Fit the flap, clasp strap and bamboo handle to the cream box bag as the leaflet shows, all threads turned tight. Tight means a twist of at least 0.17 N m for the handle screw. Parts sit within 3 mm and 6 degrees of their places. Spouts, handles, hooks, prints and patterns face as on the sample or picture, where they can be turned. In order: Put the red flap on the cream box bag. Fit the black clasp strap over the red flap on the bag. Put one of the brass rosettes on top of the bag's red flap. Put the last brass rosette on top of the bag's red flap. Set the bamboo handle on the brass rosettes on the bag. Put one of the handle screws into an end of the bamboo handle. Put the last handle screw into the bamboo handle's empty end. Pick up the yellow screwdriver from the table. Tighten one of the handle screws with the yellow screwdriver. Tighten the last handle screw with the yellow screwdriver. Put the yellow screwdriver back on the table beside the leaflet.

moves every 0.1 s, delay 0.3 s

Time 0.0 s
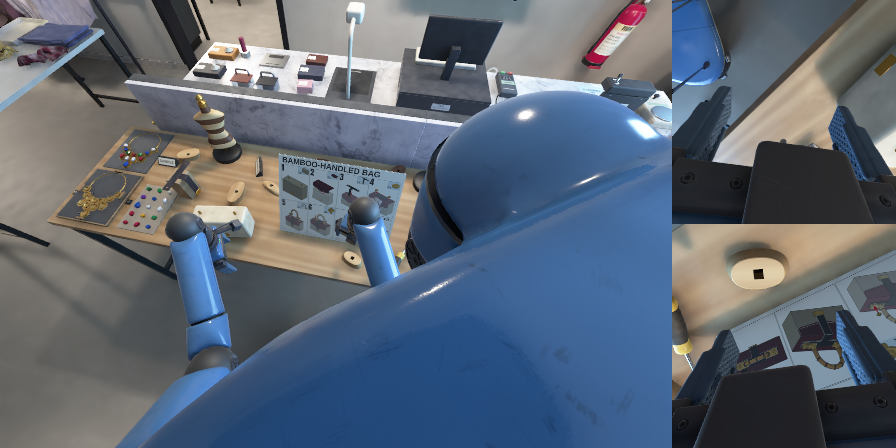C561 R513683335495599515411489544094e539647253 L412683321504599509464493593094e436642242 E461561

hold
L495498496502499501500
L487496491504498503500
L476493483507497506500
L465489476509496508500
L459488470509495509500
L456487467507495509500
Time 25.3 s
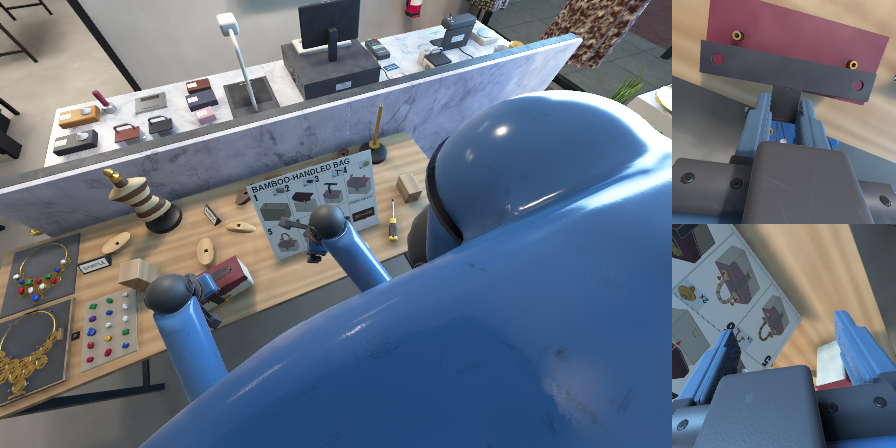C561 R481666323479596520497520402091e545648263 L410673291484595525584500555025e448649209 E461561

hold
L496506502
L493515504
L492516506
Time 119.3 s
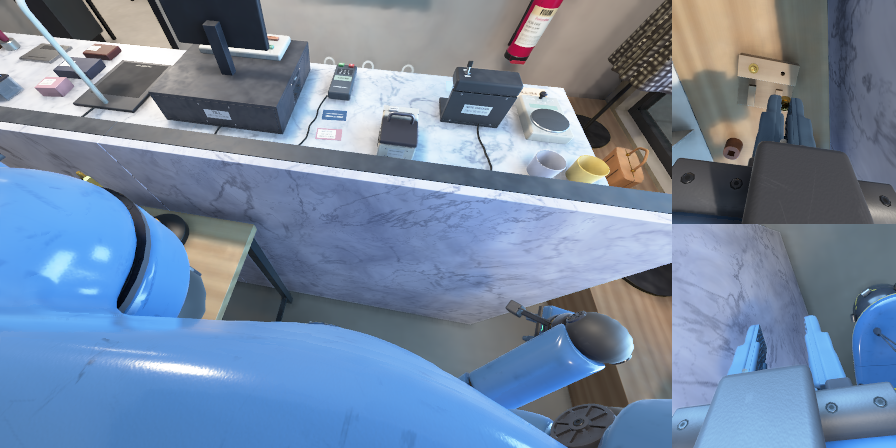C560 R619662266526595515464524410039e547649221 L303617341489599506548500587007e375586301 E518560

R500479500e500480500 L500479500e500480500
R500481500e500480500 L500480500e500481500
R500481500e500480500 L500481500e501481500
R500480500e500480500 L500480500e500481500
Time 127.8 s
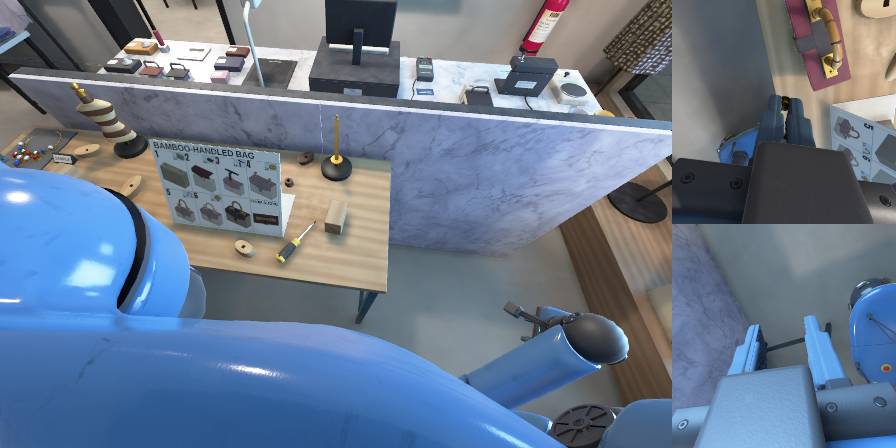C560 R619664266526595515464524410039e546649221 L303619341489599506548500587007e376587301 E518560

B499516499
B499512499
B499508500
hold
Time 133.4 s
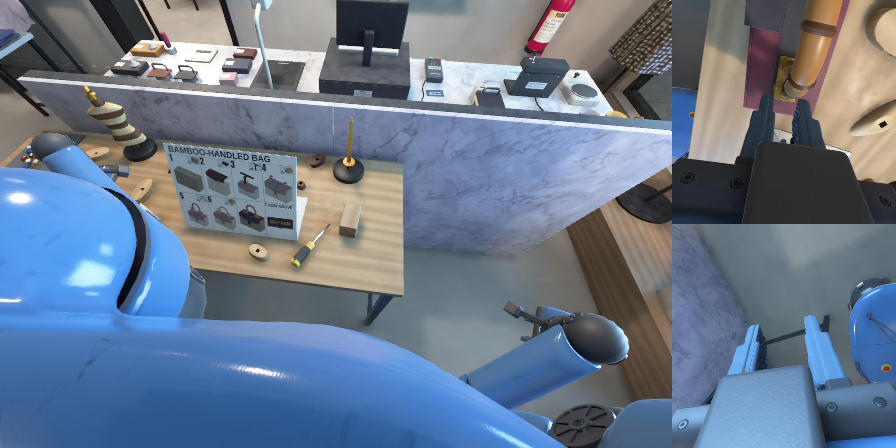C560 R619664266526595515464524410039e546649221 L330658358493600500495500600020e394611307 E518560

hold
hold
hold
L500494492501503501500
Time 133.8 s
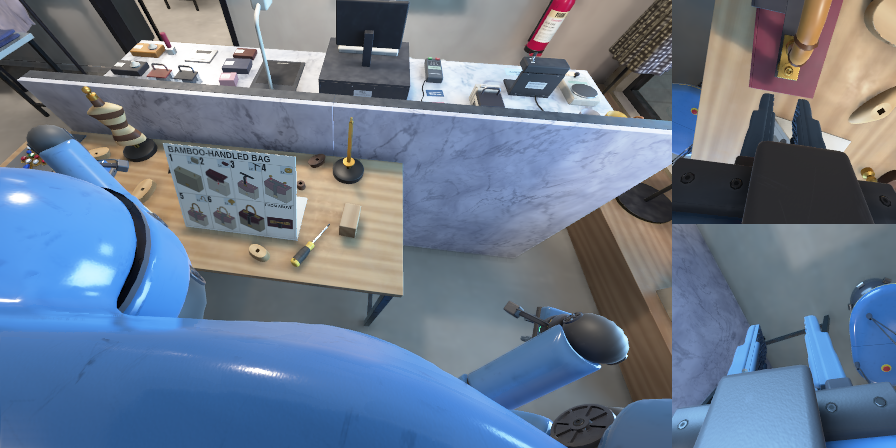C560 R619664266526595516464524410039e546649221 L332655358493600500495500600020e395612307 E518560

L499487483502506503495
L491481474502509504500
L482477469501511504493
L471475468501513503500
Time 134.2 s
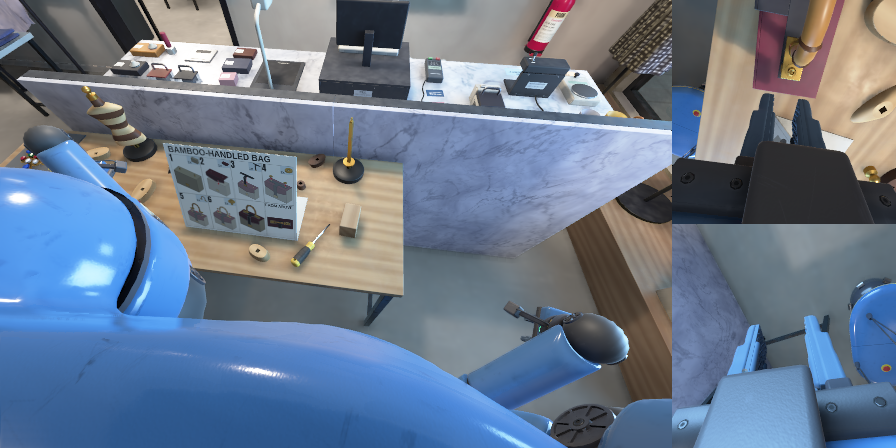C560 R619664266526595515464524410039e546649221 L331651353490600502501498600018e396615304 E518560

L463474471500513502500
L461472472499512502500
L462470473499512501500
L463469472499512501500
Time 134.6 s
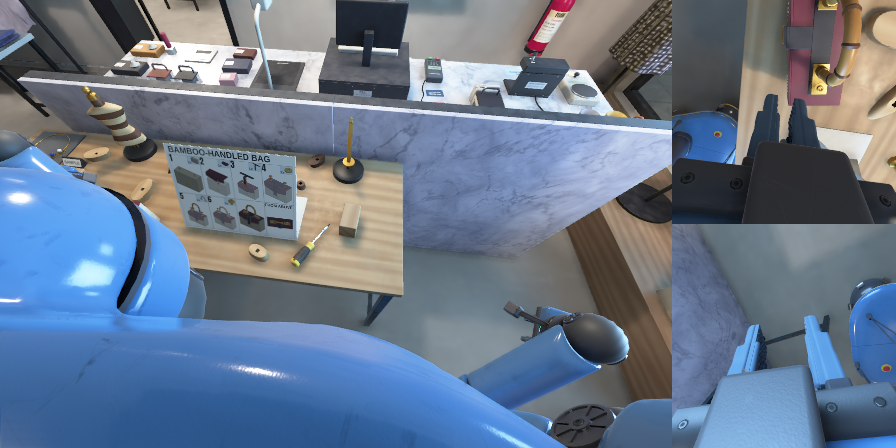C560 R619664266526595516464524410039e546649221 L318640340487599505520498598013e390613299 E518560

L465469472500511502500
L471469472500511502500
L477471474500510502500
L485478480500507501500
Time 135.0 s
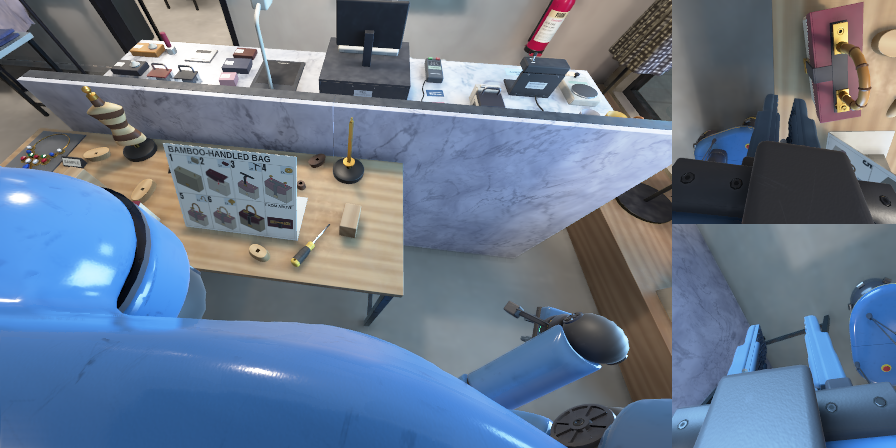C560 R619664266526595516464524410039e546649221 L304628330486599507535499594013e378601294 E518560

L492485487499504501500
L496492494499502501500
hold
hold
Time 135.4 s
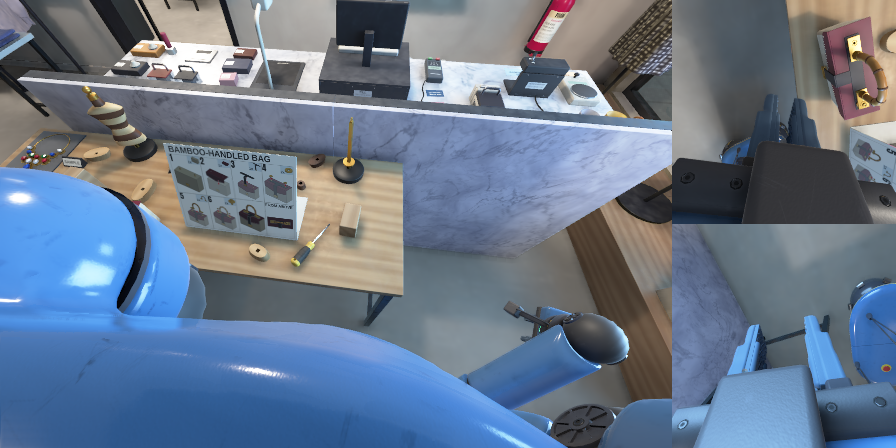C560 R619664266526595516464524410039e546649221 L296618320485599508546500589013e373594290 E518560

hold
hold
B500496500
B501489500
L502499499 B502480501
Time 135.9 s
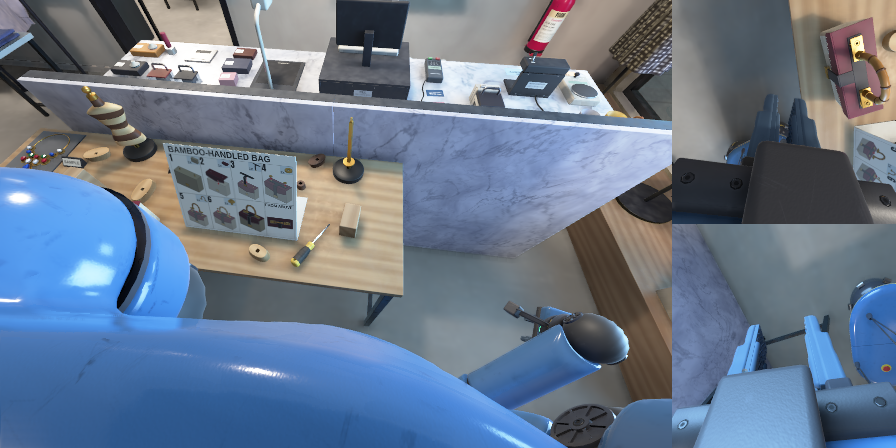C560 R619664266526595516464524410039e546649221 L296618320485599508547500589013e373594289 E518560

B503472501
B503465501
B503458501
B504452501
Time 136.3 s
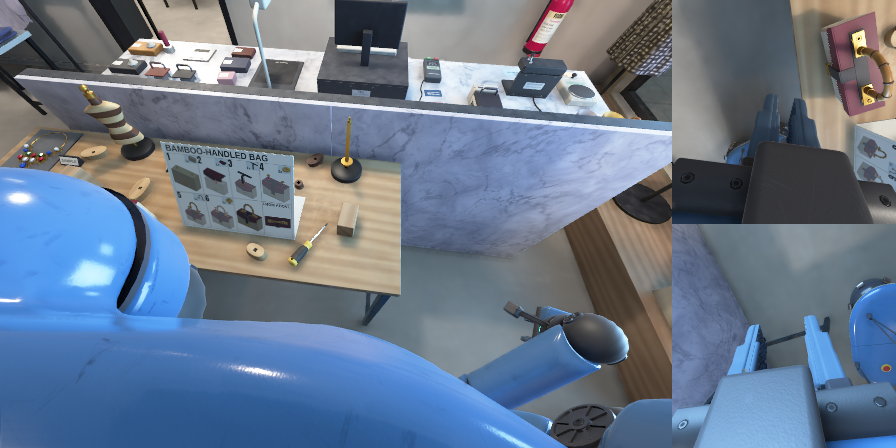C560 R620663266526595515464525410039e549649220 L297619320485599508546500589013e376594289 E518560

B505447501
B505443501
B505440502
B505436502
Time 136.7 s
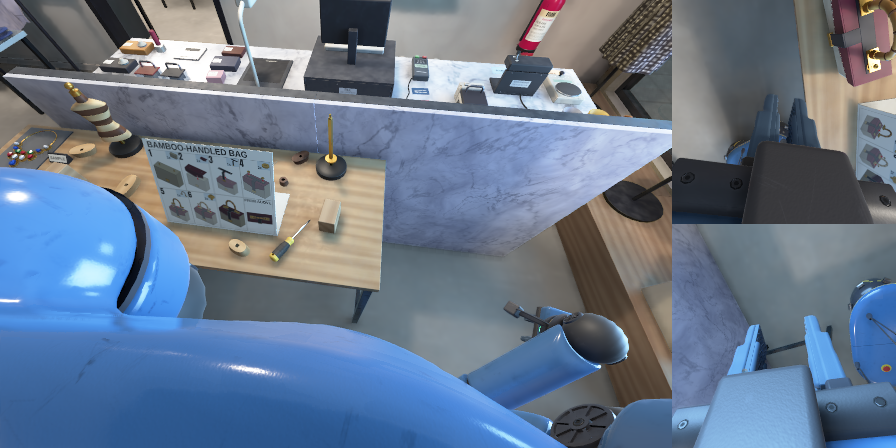C560 R619664266526595516464524410039e549649220 L296618320485599508546500589013e376594289 E518560

B506434502
B506432502
B506433502
B505433501
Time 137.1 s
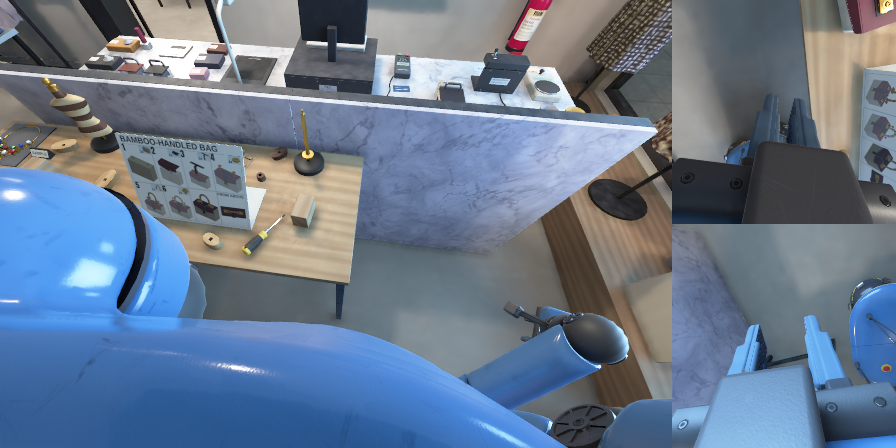C560 R619664266526595515464524410039e546649221 L296618320485599508546500589013e373594289 E518560

B505435501
B505438502
B506442502
B505447501
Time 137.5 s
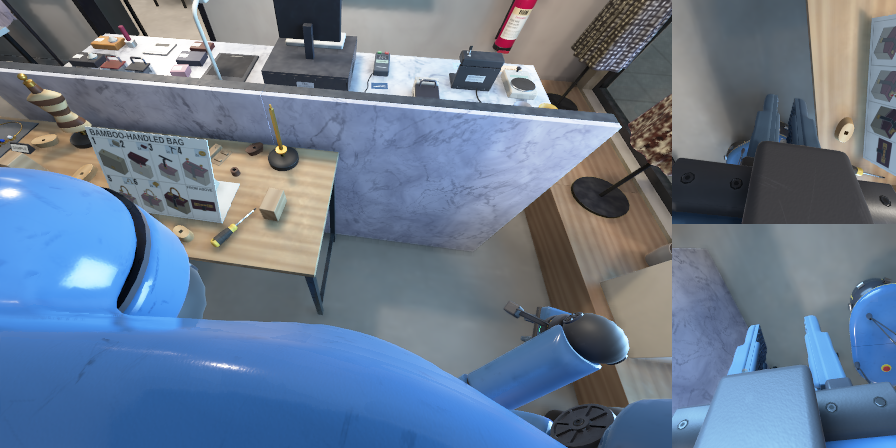C560 R619664266526595515464524410039e549649220 L296618320485598508546500589013e376594288 E518560

B504452501
B503457501
B503464501
B503471501
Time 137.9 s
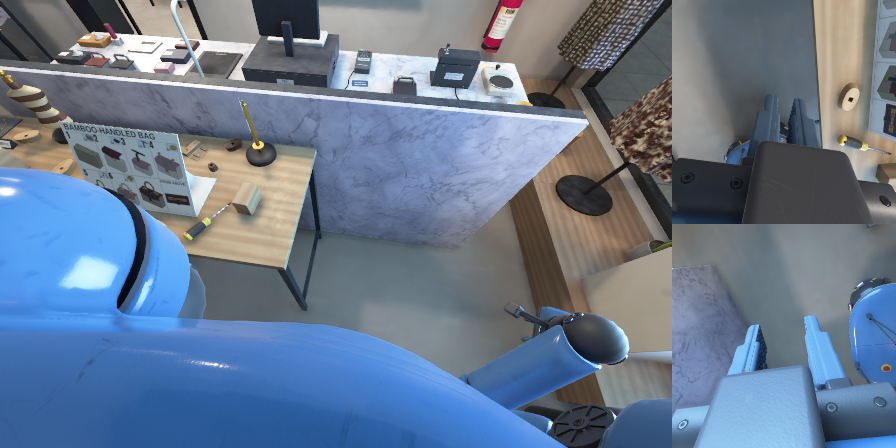C560 R619664266526595516464524410039e548649220 L296617320484598508546500589013e374594289 E518560

B502479501
B501486500
hold
B502499500
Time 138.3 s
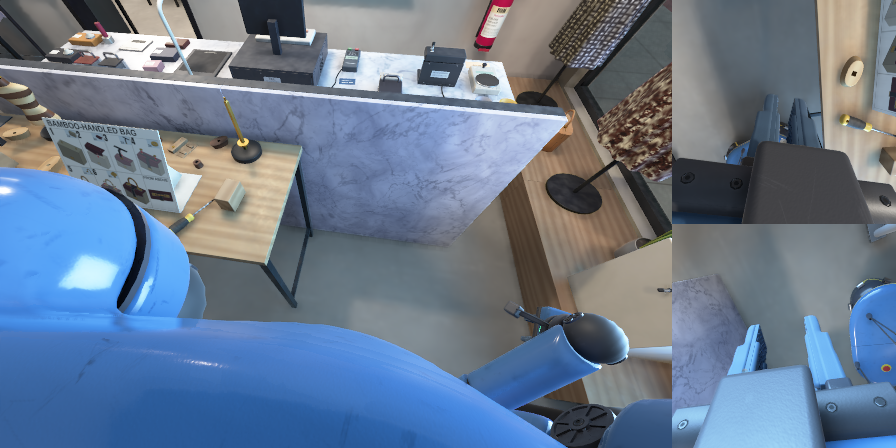C560 R619664266526595516464524410039e546649221 L296617320484598508546500589013e373594290 E518560

B506501500
B512501499
B517501499
B522500499
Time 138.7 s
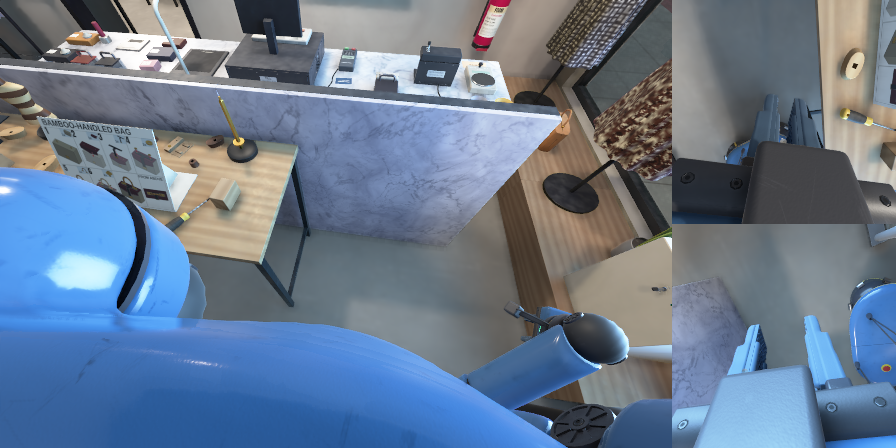C560 R619664266526595516464525410039e546649222 L296618320485598508546500589013e373594290 E518560

B526500498
B529501498
B532502498
B536502498
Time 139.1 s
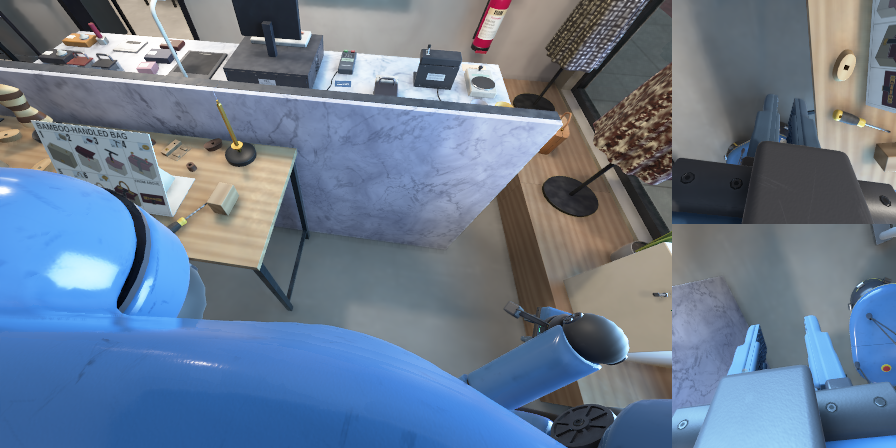C560 R619664266526595516464525410039e546649221 L296618320485598508546500589013e372594290 E518560

B538502497
B540502497
B542502497
B543502497
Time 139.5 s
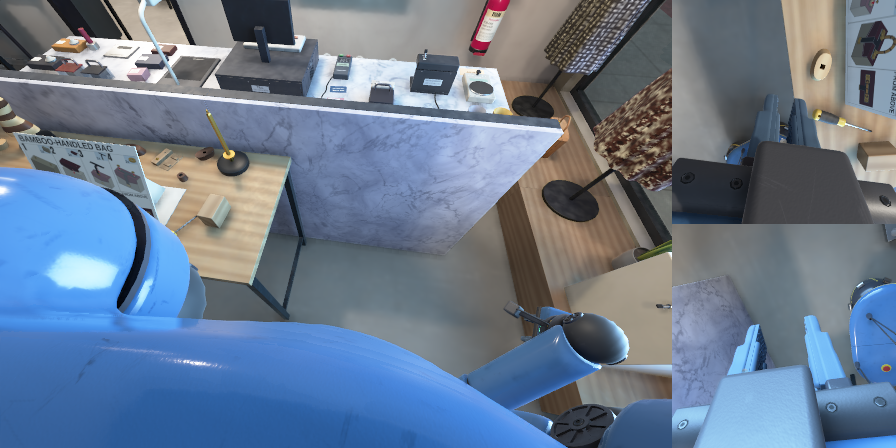C560 R619664266526595516464525410039e547649223 L296618320485599508546500589013e374594292 E518560

B543502497
B543502497
B542503497
B541503497
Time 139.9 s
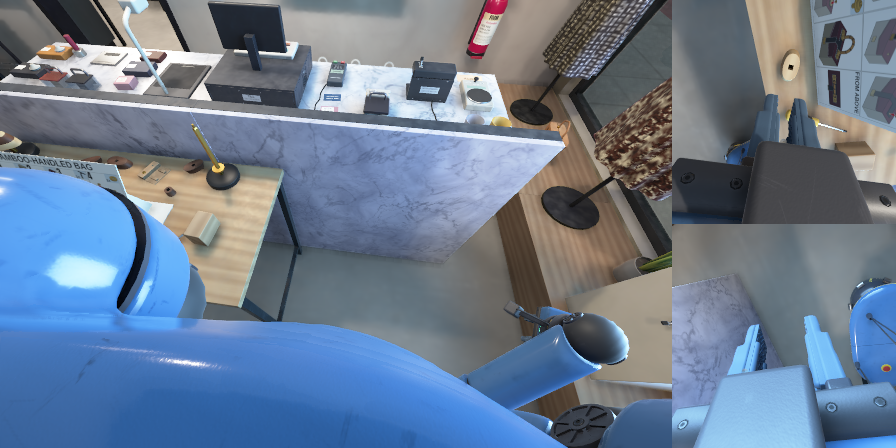C560 R619664266526595515464524410039e546649223 L296618320485599508546500589013e373594292 E518560

B539502497
B536501497
B533501498
B530502498
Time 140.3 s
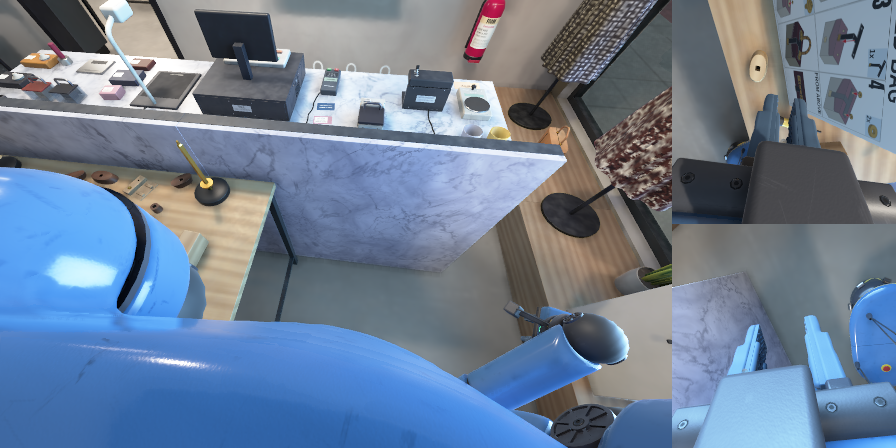C560 R619664266526595515464524410039e547649223 L296618320485599508546500589013e373594291 E518560

B526502498
B522501498
B517501499
B513501499
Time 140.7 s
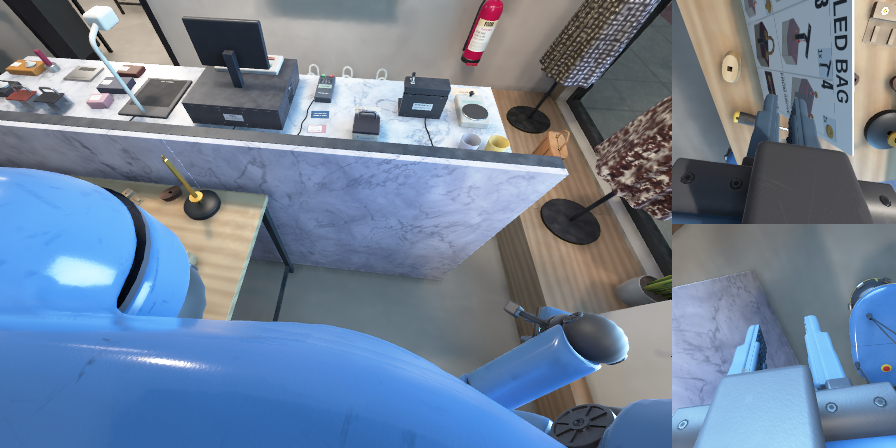C560 R619664266526595515464524410039e546649222 L296618320485598508546500589013e372594290 E518560

B508500499
hold
hold
hold
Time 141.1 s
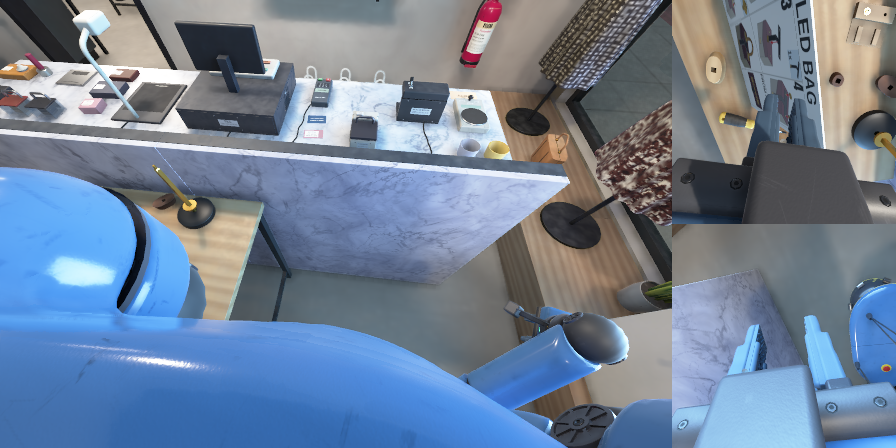C560 R619664266526595515464524410039e546649220 L296618320485599508546500589013e373594289 E518560

hold
hold
hold
hold
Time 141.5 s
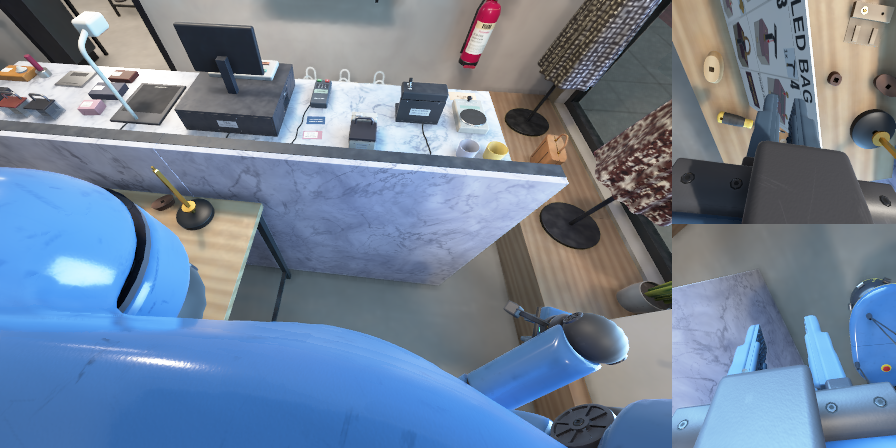C560 R619664266526595516464525410039e546649221 L296618320485598508546500589013e373594290 E518560

hold
hold
hold
B501501500
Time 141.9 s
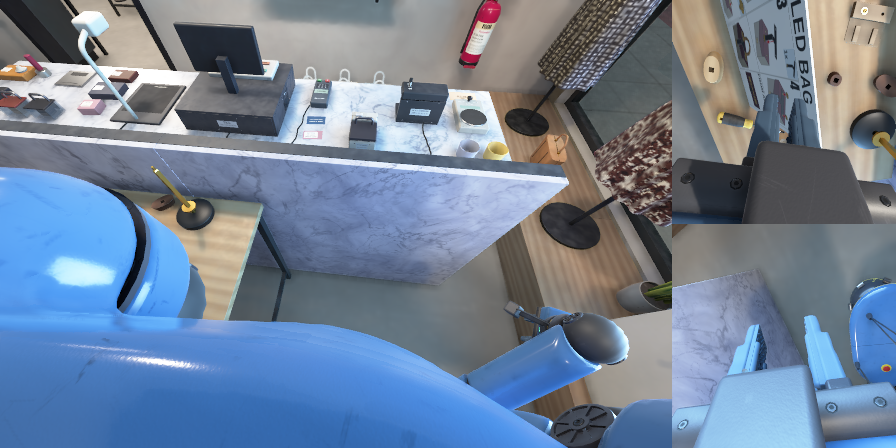C560 R619664266526595515464524410039e546649220 L296618320485599508546500589013e373594289 E518560

B506502500
B512505501
B519508502
B525511502
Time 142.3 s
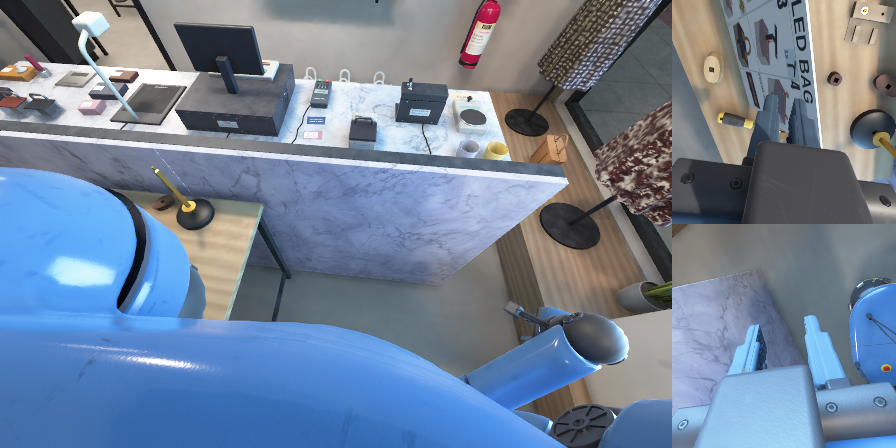C560 R619664266526595516464525410039e546649222 L296618320485598508546500589013e373594290 E518560

B530512503
B534514503
B537516504
B539517504
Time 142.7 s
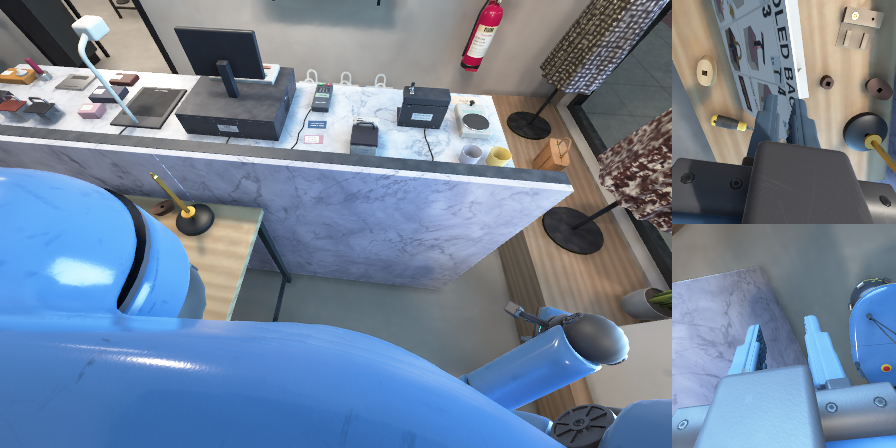C560 R619664266526595516464525410039e546649223 L296618320485598508546500589013e372594292 E518560

B540517504
B540517503
B540517503
B539516504
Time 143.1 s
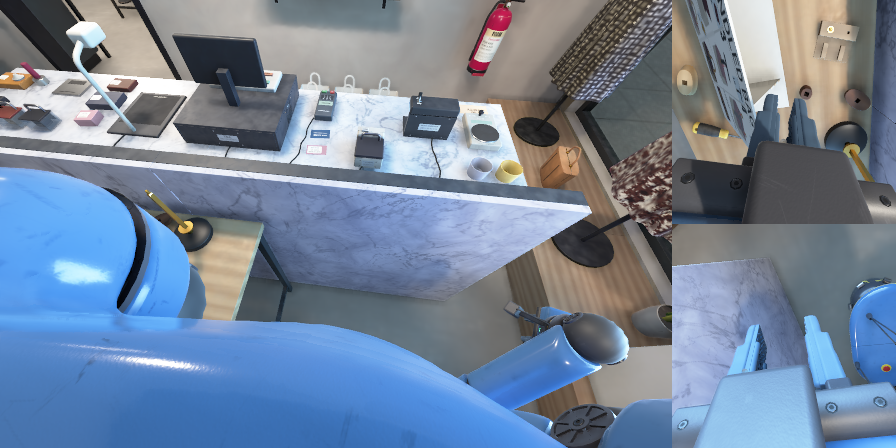C560 R619664266526595516464524410039e546649221 L296618320485599508546500589013e373594290 E518560

B536515504
B532514503
B528512502
B523509502
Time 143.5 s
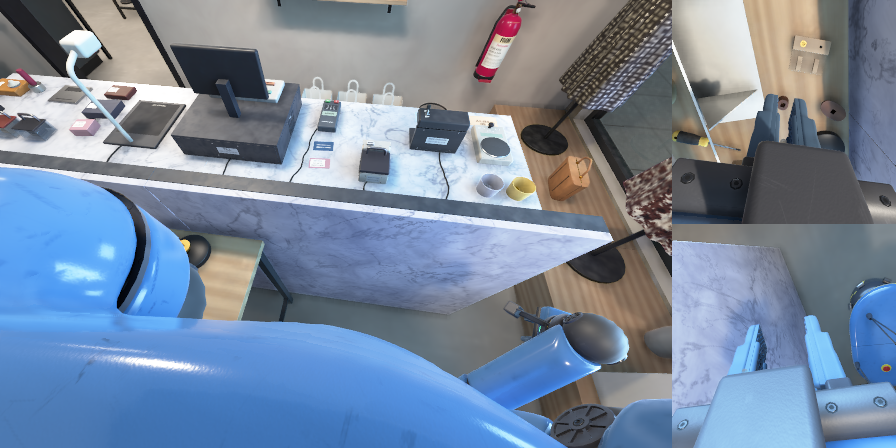C560 R619664266526595515464524410039e546649220 L296618320485599508546500589013e373594289 E518560

B518507502
B511505501
B505502500
hold
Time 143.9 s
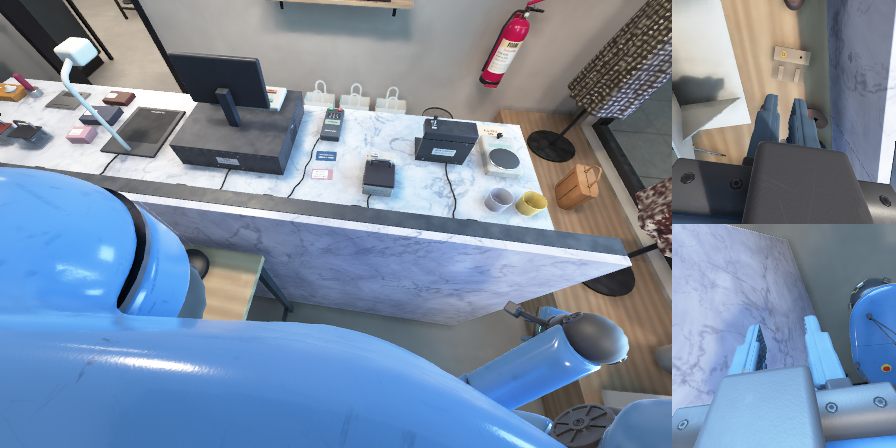C560 R619664266526595515464524410039e546649221 L296618320485599508546500589013e373594289 E518560

hold
hold
hold
hold
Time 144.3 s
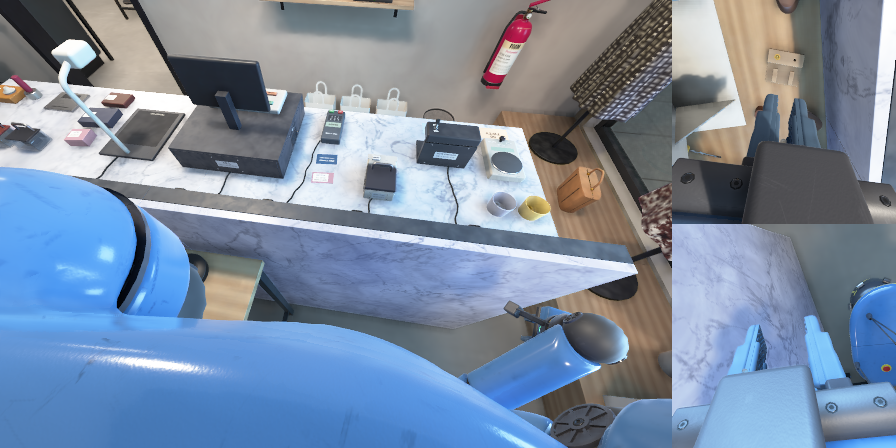C560 R619664266526595515464524410039e546649220 L296618320485599508546500589013e373594289 E518560

hold
R500502500 L500502500
R500505499e500506500 L500505499e500506500
R500510499e501512500 L500509499e500511500
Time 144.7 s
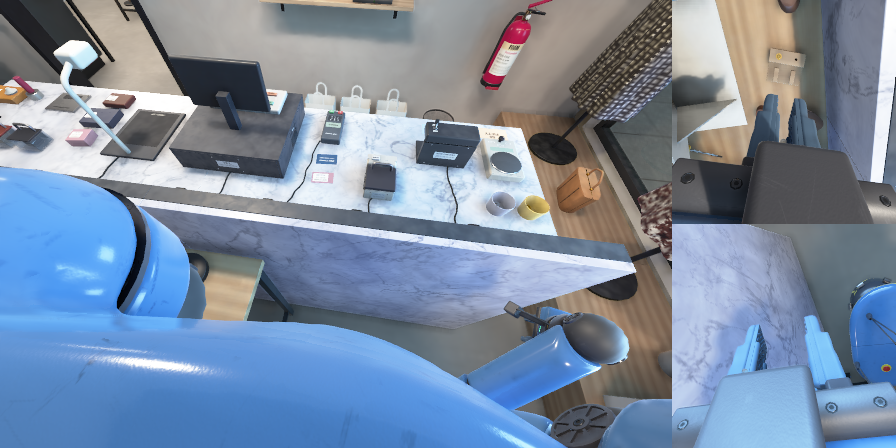C560 R619664266526595515464524410039e546649220 L296618320485599508546500589013e373594289 E518560

R500514500e501516501 L500514499e500515500
R500518501e500518500 L500518500e500519500
R500523501e499520499 L500523501e501522500
R500527500e497520498 L500526501e501524500
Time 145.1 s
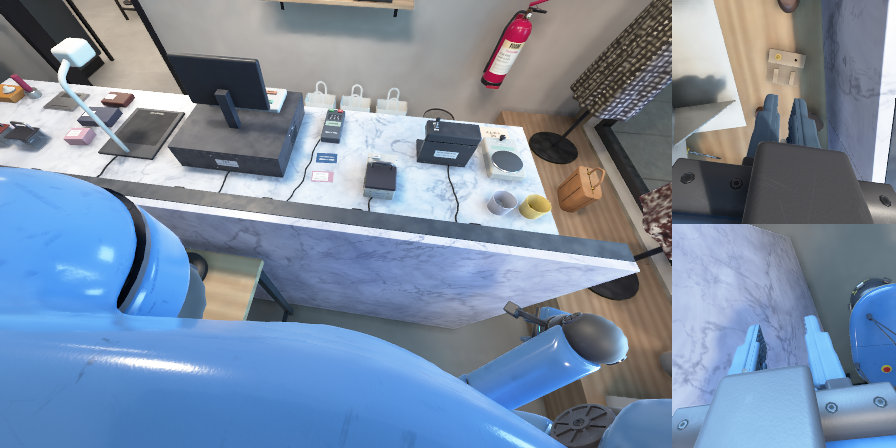C560 R619664266526595516464524410039e546650221 L296618320485598508546500589013e373595290 E518560

R500524499e498520499 L500524500e501522500
R500519499e500520500 L500520499e500520500
R500518500e501520500 L500518499e500520500
R500520500e500520500 L500519500e500520500
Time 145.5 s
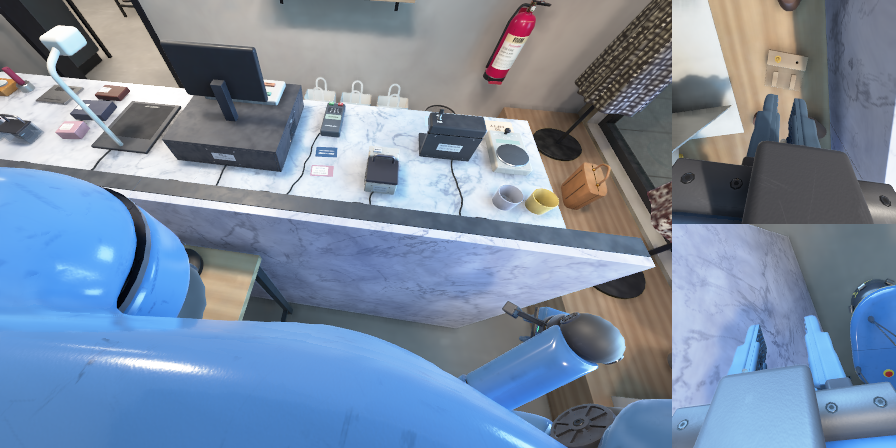C560 R619666266526595515464524410039e545649220 L296620320485599508546500589013e373595289 E518560

R500520500e501520500 L500519500e500520500
R500520500e500520500 L500520500e500520500
R500519500e501520500 L500519500e500520500
R500520500e500520500 L500520500e500521500
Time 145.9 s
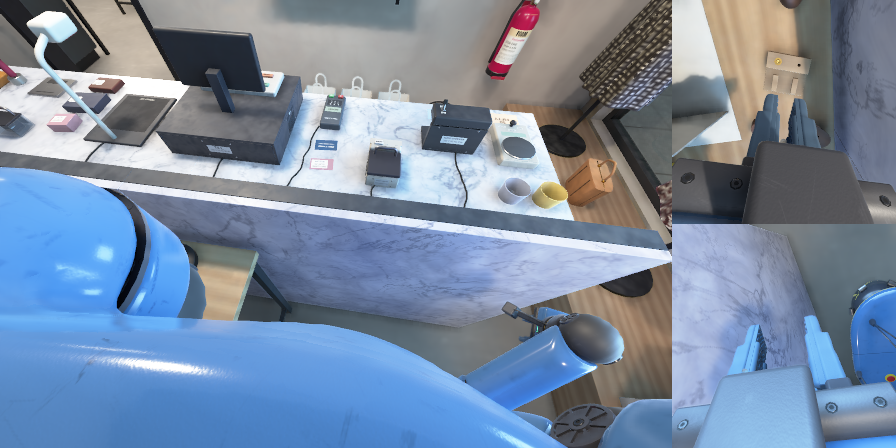C560 R619666266526595516464524410039e545650220 L296620320485599508546500589013e373596289 E518560

R501519500e501521500 L501519500e500520500
R500520500e500520500 L501520500e500521500
R500520500e500520500 L500519500e500520500
R500520500e500520500 L500520500e500520500
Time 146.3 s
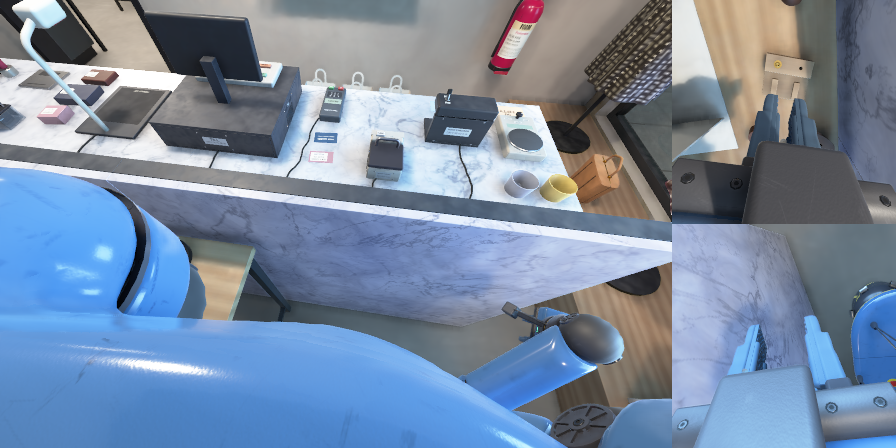C560 R619666266526595516464524410039e545650220 L296620320485599508546500589013e373596289 E518560

R500520500e500520500 L500520500e500520500
R500520499e500520500 L500520500e500520500
R500520499e500520500 L500520500e500520500
R500519500e501520500 L500519500e500520500
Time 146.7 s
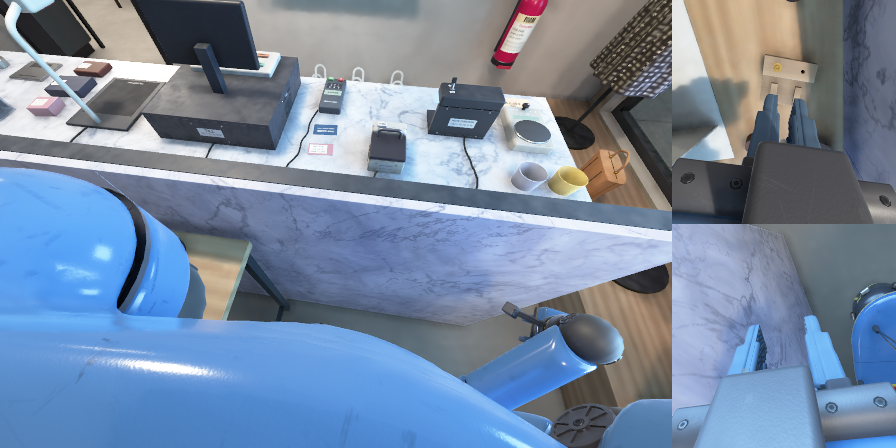C560 R619666266526595516464524410039e545650220 L296620320485599508546500589013e373596289 E518560

R500519500e501520500 L500519499e500520500
R500519500e501520500 L500519500e500520500
R500520500e500520500 L500520500e500520500
R500520500e500520500 L500519500e500520500
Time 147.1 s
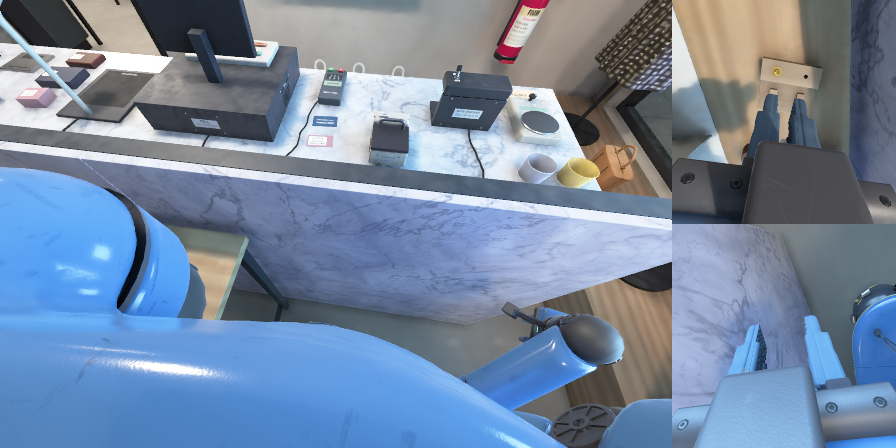C560 R619666266526595515464524410039e545649220 L296619320485599508546500589013e373595289 E518560

R500518500e501520501 L500518500e500519500
R500515500e503520502 L500514500e499517500
R501510500e503516502 L500510500e499513500
R501505500e502508501 L500505500e500507500
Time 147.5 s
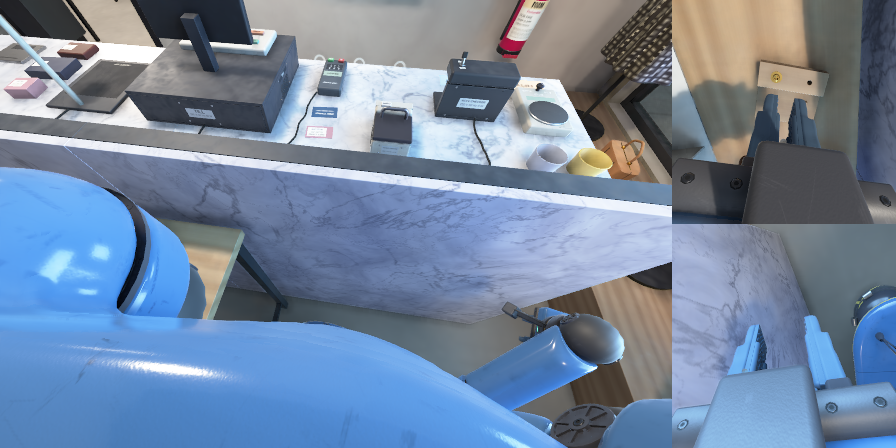C560 R619665266526595515464524410039e545649220 L296619320485598508546500589013e373595289 E518560

hold
hold
L498508497499500497500
L496515496497500494500
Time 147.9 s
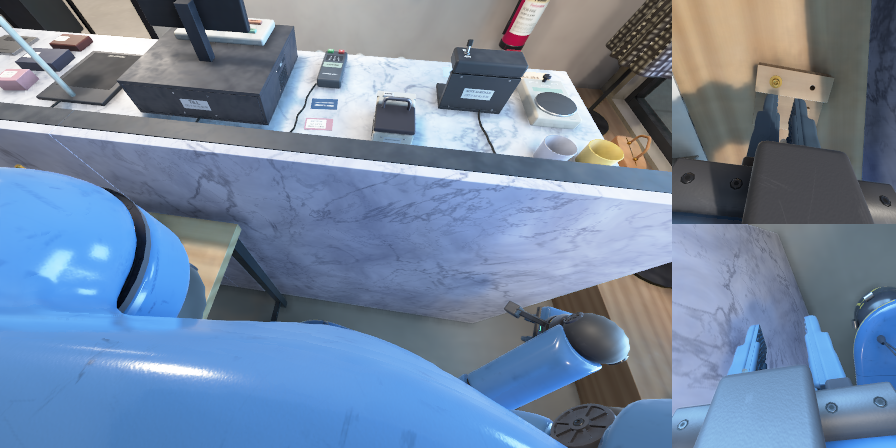C560 R619664266526595516464524410039e546649221 L296617320485598508546500589013e373594289 E518560

L495515496497499494500
L496513496498499495500
L497507497499500497500
hold
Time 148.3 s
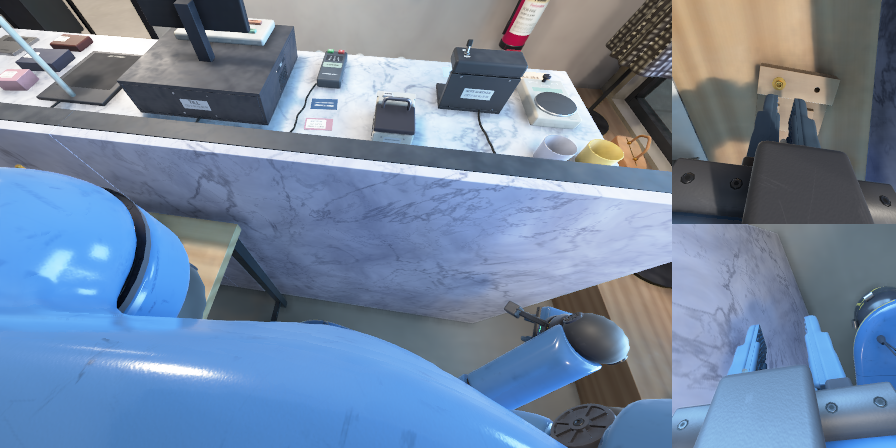C560 R619664266526595516464524410039e546649221 L295622319490599505546500589013e371589289 E518560

L500499500
hold
L500502501
L499508501
